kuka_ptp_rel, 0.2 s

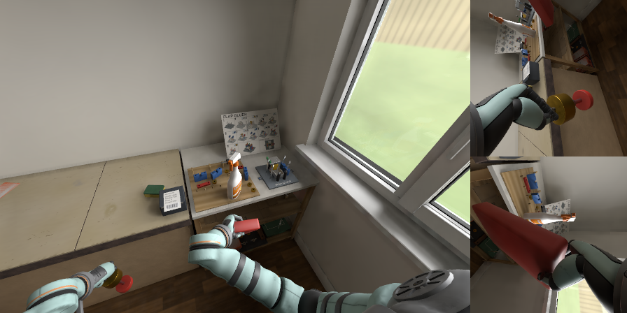R joints 14 5 -39 105 4 -144 86, 380 -183 914, -12 -65 -75, 93 -33 14, 0, tips 14 31 103, 18 43 104, 4 42 102. L joints 17 52 -44 106 36 -56 13, 435 268 830, 27 38 -88, -66 74 12, 0, tips 8 -40 102, 16 -34 102, 2 -43 106. Torso joints 343. Base. Head -22 36. Camera 94 -31 1486, 73 -30 -62, -37 -93 2

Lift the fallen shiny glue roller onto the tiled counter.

R: PTP_REL {A1 -0.34, A2 -3.59, A3 1.88, A4 3.22, A5 0.00, A6 -4.98, A7 -4.12}
L: PTP_REL {A1 2.72, A2 1.53, A3 0.20, A4 0.26, A5 4.76, A6 -3.28, A7 -0.17}
L: SET_index({index_x -0.7, index_y 2.6, index_z -1.9})
